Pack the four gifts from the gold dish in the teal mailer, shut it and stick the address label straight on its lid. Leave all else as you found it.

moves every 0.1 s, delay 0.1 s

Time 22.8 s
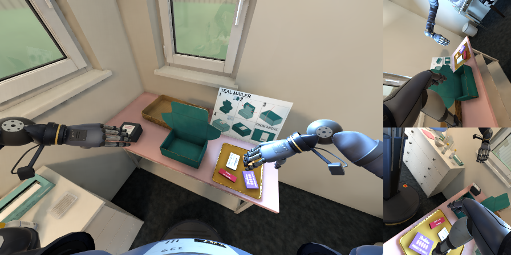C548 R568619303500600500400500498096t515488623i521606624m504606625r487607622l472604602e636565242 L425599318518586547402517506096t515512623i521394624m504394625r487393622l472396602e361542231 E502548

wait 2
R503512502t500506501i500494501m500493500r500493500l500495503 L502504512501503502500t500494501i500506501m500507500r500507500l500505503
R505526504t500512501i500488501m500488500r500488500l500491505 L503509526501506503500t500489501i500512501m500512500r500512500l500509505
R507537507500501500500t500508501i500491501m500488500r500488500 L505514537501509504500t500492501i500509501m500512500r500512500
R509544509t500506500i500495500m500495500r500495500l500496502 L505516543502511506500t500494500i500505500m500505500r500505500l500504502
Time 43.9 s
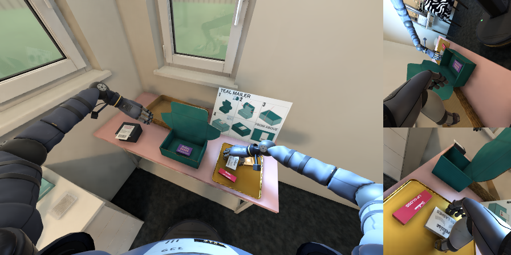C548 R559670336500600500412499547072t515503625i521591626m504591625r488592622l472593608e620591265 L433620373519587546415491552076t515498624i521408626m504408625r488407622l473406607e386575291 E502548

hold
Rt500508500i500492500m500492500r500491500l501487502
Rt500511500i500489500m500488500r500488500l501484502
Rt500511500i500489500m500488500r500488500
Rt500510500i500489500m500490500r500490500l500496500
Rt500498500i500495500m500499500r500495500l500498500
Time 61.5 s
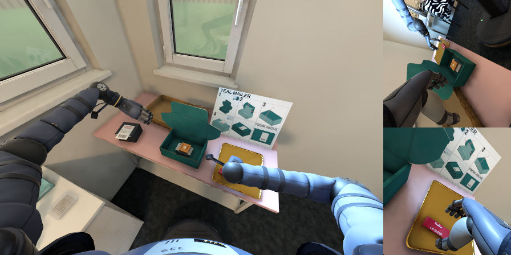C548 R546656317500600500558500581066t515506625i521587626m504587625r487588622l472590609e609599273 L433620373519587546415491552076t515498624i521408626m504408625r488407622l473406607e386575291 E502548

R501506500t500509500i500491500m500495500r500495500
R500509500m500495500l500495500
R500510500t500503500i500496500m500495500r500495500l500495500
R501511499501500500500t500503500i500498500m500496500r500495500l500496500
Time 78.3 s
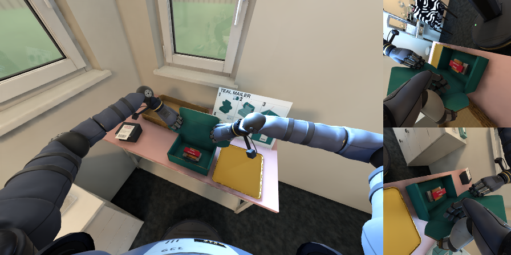C548 R535627342517589542402513512045t513509624i521570625m504569626r488571621l474583609e619566282 L474627368518589542423486562046t513490624i521428626m504430625r488429622l474421609e404584302 E502548

R492497496499517509500i500496500m500494500r500495500 L503497491493484495500i500506500m500505500r500505500
R491497497499515508500i500496500m500494500r500495500 L504498491493485495500i500506500m500505500r500505500
R491498498498513507500i500496500m500494499r499495500 L505498492494487496500i500506500m500505500r500505500
R491499499498511506500i500496500m500494499r499495500 L505499492494490497500i500506500m500505500r500505500
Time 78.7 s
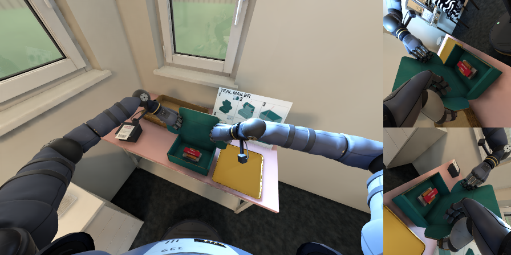C548 R532626340515592536406502534039t512509624i521565625m504562626r488565621l475582609e618570282 L476626364515592536410498543039t513490624i521435626m504436625r488435622l474423609e400586298 E502548

R491499499497508505500i500495500m500495500r500495500 L506499493495493499500i500506500m500505500r500505500
R491499499496504503500i500495500m500496500r500495500 L507500493495496500500i500506500m500505500r500505500
R491499500496502502500i500495500m500496500r500495500 L507499494496498501500i500506500m500505500r500505500
R492499501497501502500i500495500m500495500r500495500 L506499495496499502500i500506500m500505500r500505500e504495505
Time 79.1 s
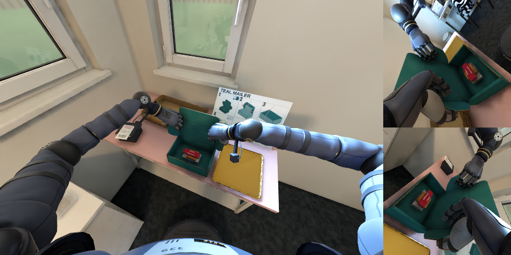C548 R528626340512595529410498543035t514507624i521559625m504556625r488559622l473582609e616572284 L478626361513595530406502535034t514492624i521443626m504442626r488441622l473423609e400586298 E502548

R495499502496500502500t501503500i500495500m500495500r500495500 L505500497496500502500i500506499m500505499r500505500e505495506
R497500501496500501500i500495500r500495500 L503500498496500501500m500505499r500505500
R497503497501500499500i500495500r500496500 L500502496500500499500t501488499i500503498m500501499r500507500l500501500
R496505492506500498500t501511500i500498499m500499499r500494500l500499500 L497505493506500498500t501481499i500505498m500501499
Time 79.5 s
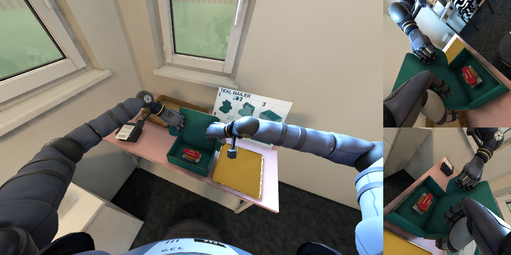C548 R526626340511596525410499544030t515506624i521554626m504550625r487553622l473582609e614572285 L479626359511596525406502534029t515492624i521449625m504448625r488447622l472422609e401585299 E502548

R495509487510500496500t501518499i500496497m500498498 L495509487511500496500t501477497i499507497m500501498l500502500
R494512484514500494500t502523498i499494496m501497498 L494511484514500494500t501482498i499505498m500502499
R492514483516500493500l500499500 L493514483516500493500t501485497i499507498m500505499r500502500l500502500
R492516484517500493500t501516497i499493499m500494499r500499500l500499500e492524496 L493516484517500493500t501490498i500506499m500506500l500502500
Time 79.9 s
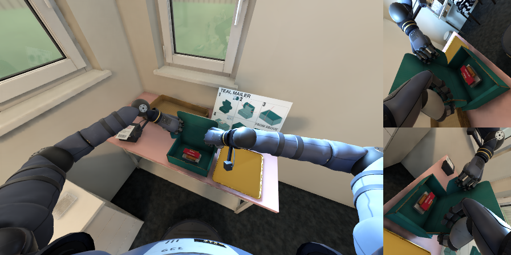C548 R524630335517590541410498543010t515522623i520548622m504548623r487548622l473582609e613580283 L477630355517589541406502534005t515473622i520456622m504449623r488451622l472424609e391590289 E502548

R493518485518500493500t501511498i500494500m500494500 L494518484517500493500t501491499
R494519485518500493500i500494500l500499500 L494520485517500493500t501491498i500505498m500505500r500503498
R495520487517500493500t501509498i500494498l500499500 L495522488517501493500t502488498m500504500l500501500
R496521490517500492500t501512498 L496522490516501493500t502487497
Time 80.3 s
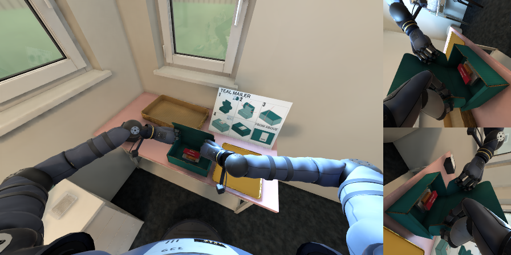C548 R521637329526574562410496543000t515529623i520543623m504545624r487548622l473580609e609592280 L475637349526573563406503535000t515471623i521458623m504455624r487453622l473426609e383595275 E502548

R498522492516500493500t502512497m500497498l500499500 L495523492515500493500t502487497i499505498l500501500
R499521493515500494500t502513497l500499500 L495522495515500494500i499506497m501503498l500501500
R500519494513500494500e491517492 L495520497513499495500m501504498
R502518495511501494500m501496497r501497499l500499500e492514494 L495519499512499496500i499507497l500501500
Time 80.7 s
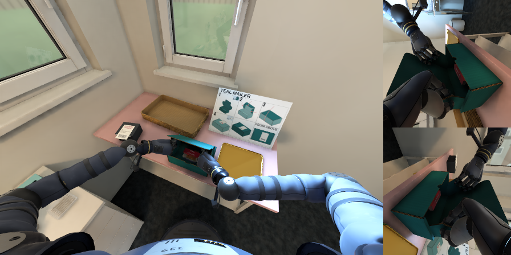C548 R519644326532555578409495541000t515531623i521543623m504545625r487548622l473579609e604602276 L474644345533554577407505537000t515469623i521457623m504455625r487453621l473427609e382602263 E502548

R503515497509501495500t501511497i499493497m501495497l500499500 L495516501509500497500
R503512498506500497500 L495513502506499497500
R503507499503500498500 L496509503503499499500t502489497i498509496m500505497l500501500
R504504500 L496506504501499500500
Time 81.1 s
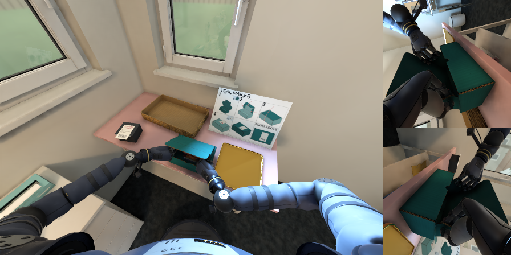C548 R519649325534543584409495540000t515531623i522544624m503546625r488547622l473579609e602605274 L473648344536542583407505537000t515468623i522456623m504454625r487452621l473427609e386609256 E502548

Rt501510497m501493496l500499500
hold
Rt501507498i498494497m502495497r500498499 Lt503492498i500507497m501505498r501501500l500501500
Rt500503499i499498499m501498499r500499500 L496503505t501497499i500502499m501502499r500501500l500501500
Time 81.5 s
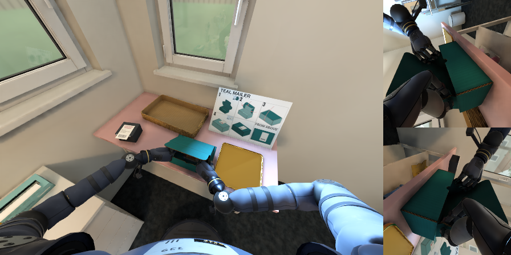C548 R519649325534542584408495540000t515531623i522544623m503546624r488547622l473578609e602605274 L473649344536541584407505537000t514468623i519456623m503454625r487452622l473428609e386609255 E502548

Rt500499500i500501500m500501500r500501500l500502500 Lt500501500i500499500m500499500r500499500l500499500
R505503500t500498500i501502501m499502500r500502500l500503500 Lt500502500i500498501m500498500r500498499l500497500
Rt500497500i501504501m500504500r500504500l500505500 Lt500504500i500496500m500497499r500496500l500495500
Rt500496500i501504501m500504500r500505500l500505500 Lt500505500i500496500m500496499r500495500l500495500
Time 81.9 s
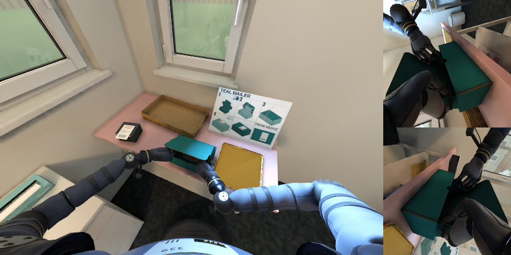C548 R519649325534542584409495540002t515530623i522546624m503548625r487549622l473580609e602605274 L473649345536542584407505537002t514469623i518453624m503451626r487450622l472427609e386609255 E502548

R503502501t500494501i501517501m500514500r500512500l500504500 Lt501505501i500484500m499485499r500487500l500495500
Rt500498501i500520501m501515500r501510499l500501500 Lt501502501i502481500m500486500r500487500l500499500
Rt500501501i499521500m501511500r500509499l500497500 Lt501498501i502479499r500491500l500503500
Rt500505500i498507499r500505499l500495500 Lt501495501i502493500m501497501l500506500
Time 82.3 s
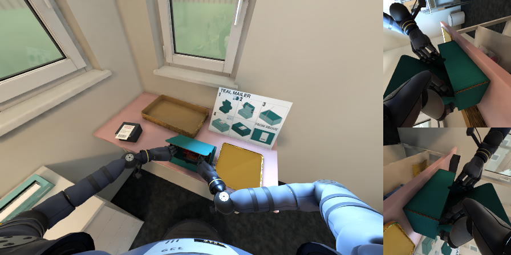C548 R520649325535543583409495541022t515525624i523562626m503562625r488560622l473584609e603605273 L472649345535542584407505537022t514474624i519438625m503437625r487437622l472422609e386609255 E502548

Ri499499500l500494500 Li501501501l500507500
Rt500503500r500501500l500493500 Lm501501500l500507500
Ri500497500l500493500 Lt500499500i500503500l500507500
Rl500493500
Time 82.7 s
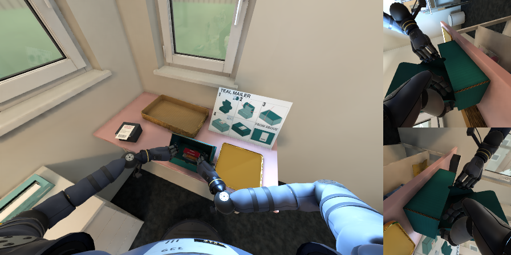C548 R520649325535543583409495541019t515530624i522564626m504564625r488564621l473576609e603605273 L472649345535542584407505537019t515470624i521436626m504436625r487436622l472430609e386609255 E502548

Rl500493500
R500499498l500493500 L499499499
R500498496 L497498497
R496494487 L493494488e488490493
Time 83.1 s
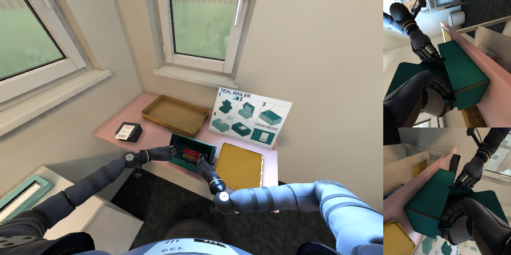C548 R520649324535543583409495541018t515530624i521563625m504564625r488564621l473568609e603605273 L472649345535542584407505537018t515470624i521437625m504437625r487436622l472434609e385609254 E502548

R493489477 L489489479
R498488473499500501500 L484488479499500501500
R508490475497501502500 L478490487496500502500
R524495481492501504500e525484488 L470494503492501503500
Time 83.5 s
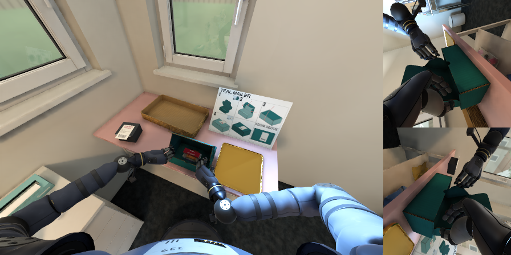C548 R520645315535544583409495541018t515530624i521563625m504564625r488564621l473566609e605607269 L466645338535544583407505536018t515470624i521437625m504437625r487436622l472434609e377601250 E502548

R537498489488502507500e537471485 L466494516488501505500
R534498499487506512500e533471485 L477483517482502509500
R524496506486510517500e524476489 L490472511478504512500
R518494512484513520500 L497465508476505514500
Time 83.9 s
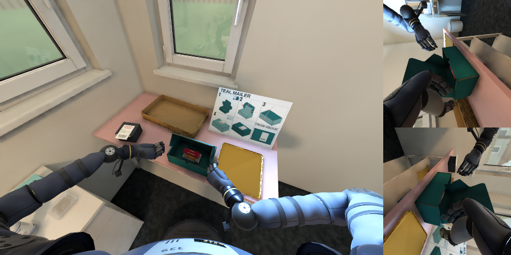C548 R532644311532563571413490548018t515530624i521563625m504564625r488564621l473566609e618595263 L455640342531564570408503538018t515470624i521437625m504437625r487436622l472434609e372588260 E502548

R517493516483515522500 L502461508474506515500
R517492517482516524500 L502463510478509512500
R517492518482516524500 L501468511484514506500
R516493517482516524500 L498475511492520499500
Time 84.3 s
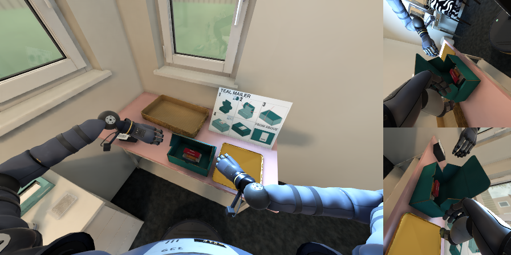C548 R539642316519587545432478570018t515530624i521563625m504564625r488564621l473566609e625585260 L454625345523588542413499549018t515470624i521437625m504437625r487436622l472434609e378582278 E502548

R515493516482516524500 L495482513499524492500
R513492515482516524500 L493487515504526487500
R511492513482516525500 L493490516507527484500
R510492511482516525500 L496494512505520487500
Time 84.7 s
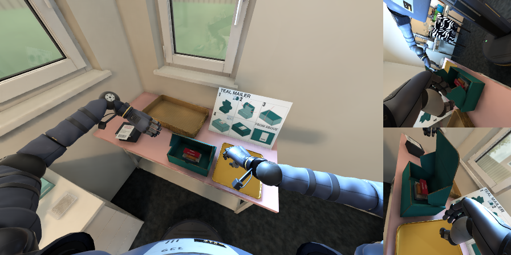C548 R545639322491598518460480590018t515530624i521563625m504564625r488564621l473566609e630577256 L452617350547583529437509577018t515470624i521437625m504437625r487436622l472434609e387584288 E502548

R509493509482517524500e506485495
R507492507482517524500
R504492505482516524500 L500500499
R503492504482516524500
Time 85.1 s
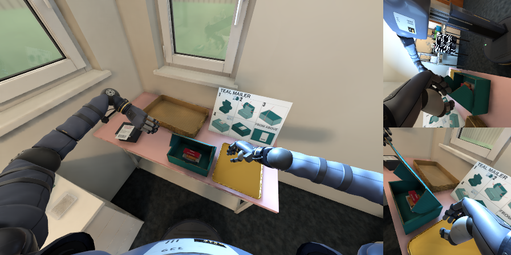C548 R547636325457590498490497599018t515530624i521563625m504564625r488564621l473566609e632572254 L452616352557578524448511585018t515470624i521437625m504437625r487436622l472434609e389584290 E502548

R501492503482516524500
R501492503482516524500
R500492502482516524500
R499492500482516524500
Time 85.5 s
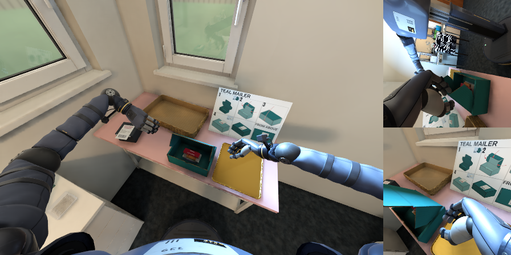C548 R546631326426566491510525596018t515530624i521563625m504564625r488564621l473566609e633570252 L452616352557578525448511585018t515470624i521437625m504437625r487436622l472434609e389584290 E502548

R499493500482516524500
R499495500488511517500
R500498500495504507500
hold
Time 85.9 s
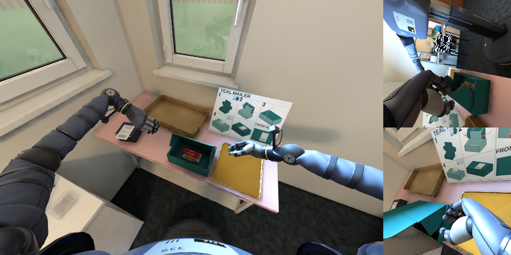C548 R545628327409540496517548586018t515530624i521563625m504564625r488564621l473566609e633569250 L452616352557578525448511585018t515470624i521437625m504437625r487436622l472434609e389584290 E502548

hold
hold
hold
R499500500
R498500500
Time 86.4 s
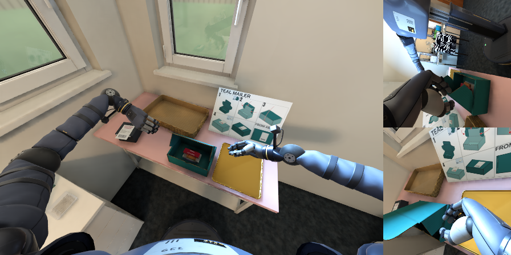C548 R545628327409540495517548586018t515530624i521563625m504564625r488564621l473566609e633570250 L452616352557578525448511585018t515470624i521437625m504437625r487436622l472434609e389584290 E502548

hold
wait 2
Lt507497500i501493501m500498501
Lt532483495i502470500m500485505r500492502l500498500
Lt548465481i504442489m500456504r499474503l497490501
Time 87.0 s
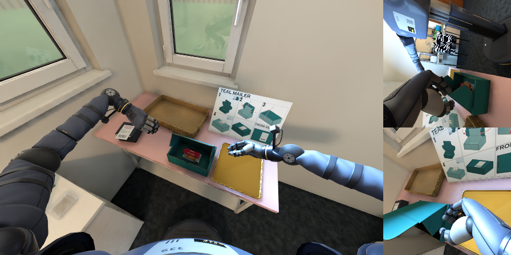C548 R545628327409540495517548586018t515530624i521563625m504564625r488564621l473566609e633570250 L452616352557578525448511585019t519469625i521433626m504436626r487436622l472434609e389584290 E502548

Lt543449466i505433475m500428488r497445494l491467494
Lt516444456m500433479r496435480l488453483
Lt493457465i502479484r497452479l490457477
Lt492478480i501492492m501485489r499476484l496475482
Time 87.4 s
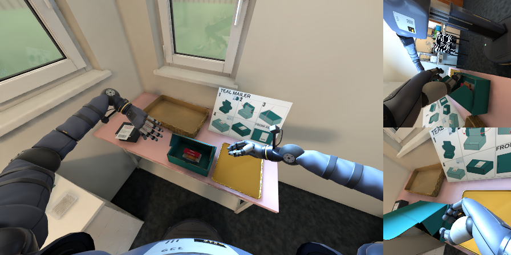C548 R545628327409540495517548586018t515530624i521563625m504564625r488564621l473566609e633570250 L452616352557578525448511585035t568412587i526363604m504361615r483374614l462395601e389584290 E502548

Lt494491491i500494494m501492492r500490491l500490491
Lt496496497m500493493r500492492l501496496
Rt508503500i500508501m500502501 Lm500494493
Rt532518495i501526501m500517505r499509502l499502500
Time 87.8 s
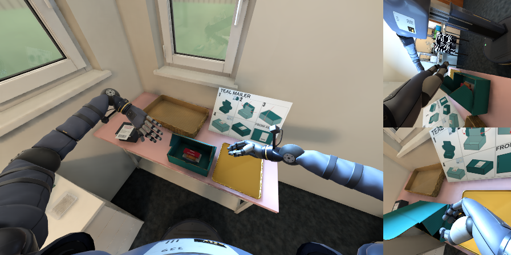C548 R545628327409540495517548586018t515530624i521563625m504564625r488564621l473566609e633570250 L452616352557578525448511585029t558397573i526356597m504348604r483357599l460378586e389584290 E502548

Rt548536482i503558489m500550502r498528503l496510501 Lt498500501
Rt543551466i505567475m500575486r496557494l490533494
Rt516556456i504550475m501566477r496565481l488547483
Rt494543465i502522484r497553473l490543477 Lt500500501
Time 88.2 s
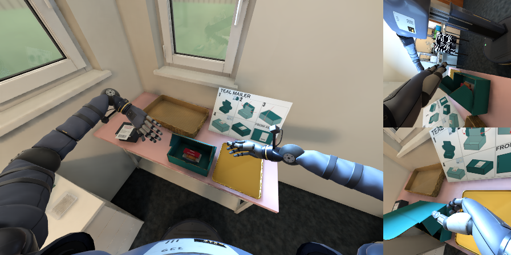C548 R545628327409540495517548586041t568570602i525626612m503625624r485605623l466587608e633570250 L452616352557578525448511585030t555396574i526356597m504347602r483355597l461378585e389584290 E502548

Rt488525479i501509492m501514488l496525482
Rt492509494i500505494m500508492l500510491
Rt495502500l501504496
R492504506501495498500t497501501i500501498 L509497502499501501500t501500500
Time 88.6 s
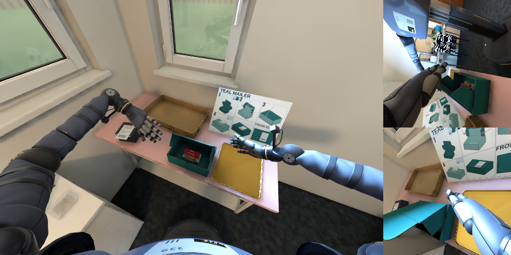C548 R545628327409540495517548586028t558603574i527642599m504651604r483644598l460622587e633570250 L452616352557578525448511585030t556396574i526356597m504347602r483355597l461378585e389584290 E502548

R482509514502487495500i500499500 L521494504497501502500
R472514523502480493500i501503496 L533495500496501502500e513499512
R465517528502476492500t501500499e471523552 L541497491t497499500e509502506
R461517528503474492500t501500500e463521555 L544498485
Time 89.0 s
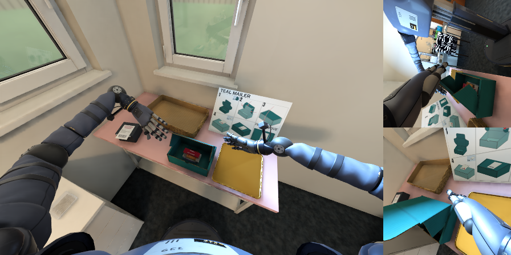C548 R538632332414546480504546589027t556604575i526639602m504653602r483645598l460623586e628576261 L461615352556580521449513585030t557397574i526356597m504347602r483355597l461378585e393584295 E502548

R459517526504475492500t500500499i500503496e457519552 L544499481
R457516521503480493500t499500500i500499500e455515546 L543500481t501500500
R456514517502485494500t500501500i500503496 L540501483
R458514512501489496500t498501500 L530506491
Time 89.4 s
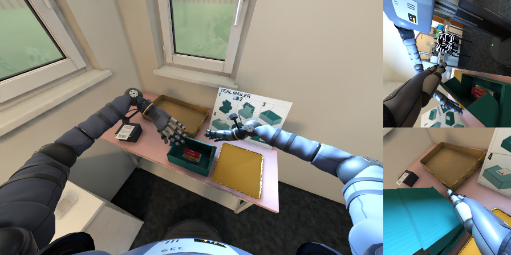C548 R518640343433556451474544586028t557603574i526639602m504653602r483645598l460623585e605586288 L482614344555581521449513585029t555396574i526356597m504347602r483355597l461378585e399588297 E502548

R461512508500493498500 L517511501t501500500
R469510501500497498500 L507510504
R480507494i500499500
R491503493i500503497 L500503498t497499500
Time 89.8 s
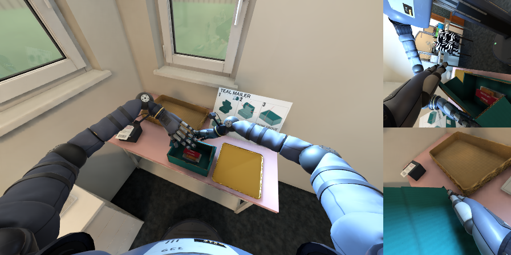C548 R503645345440559445468545583028t555604574i526641600m504653602r483645598l460623585e594589294 L489618343556581521449514585030t557397574i526356597m504347602r483355597l461378585e403590297 E502548

R497501496 L499507495502500499500t496499500
Ri500503495 L498513494504500498500
L496517493506500497500t501500500
Ri501497502 L495521492508500496500t503501500
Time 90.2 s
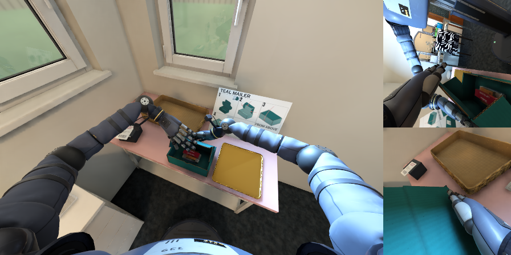C548 R501646344440559446468545584029t555604574i526644597m504653602r483645598l460623585e594589295 L488621342557579524449511585029t553395574i526356597m504347602r483355597l461378585e399593294 E502548

Ri501500498 L496523491511500495500
Ri501497502 L497525493512500495500
Ri502501497m501499501 L499526496512500495500
Ri502500497m502498502l500500499 L501526501512501494500e495512485
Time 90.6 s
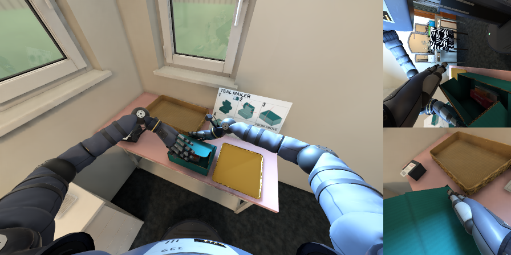C548 R502646345440560447470544585030t555604574i526643597m503655600r482645597l460623585e595589295 L486629338561570536449501586030t556396574i526356597m504347602r483355597l461378585e394598285 E502548

L502526504511501494500
R496501496i501498499m503496505l501499501 L504524507509500496500
Ri500500499m504496505 L505519510506500497500
Rr501497503 L506515511504501498500
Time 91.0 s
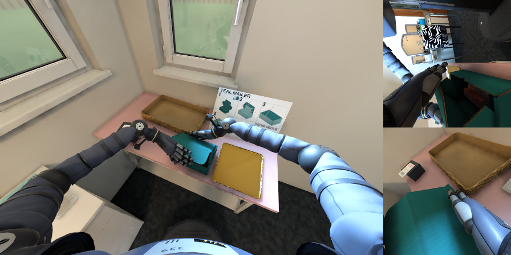C548 R502645345440560448470544585031t555604574i528644594m503657598r482647595l460624584e595588294 L487638339565560546449491585030t556396574i526356597m504347602r483355597l461378585e394602281 E502548

Ri500500501m504495506r501497504 L506514512t499500501
R496503495502498500500i499499502m504494507l500499502 L506512513499500500500
R497504495505498498500i499500502l500499502e502497500 L506509515498500500500
R497506495507498497500i499502499m503494507l500499501e503495501 L507508516497500501500
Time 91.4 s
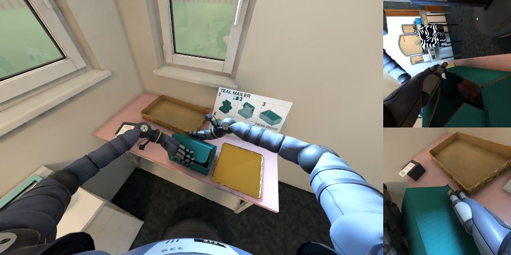C548 R502646344440562449470542586030t555604574i528644594m504654600r483645598l460623585e595588294 L489644343566559546449491586030t556396575i526356597m504347602r483355597l461378585e399604284 E502548

R497507496509499496500i499500501r500499501l500499501 L507508516496500502500
R497508495511499495500i499498503l500499501 L506509513495500502500t501500500
R497509495512499495500r499500499l500501499 L504509508493499501500r500501501
R498508495511499496500r499501498 L502510500491495498500
